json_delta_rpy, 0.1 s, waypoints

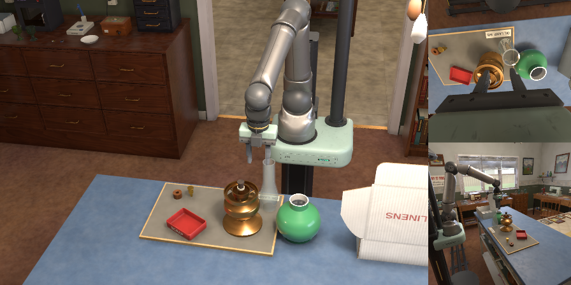R 468 -80 235, 3 0 -100, 1 100 0, 45. Camera 1695 131 1184, -79 -22 -58, -23 97 -7

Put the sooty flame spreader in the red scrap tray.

{"arm": {"position": {"x": 28.6, "y": -34.4, "z": 0.0}, "rotation": {"roll": 0.2, "pitch": -2.1, "yaw": -0.1}, "grip": 0.32}}
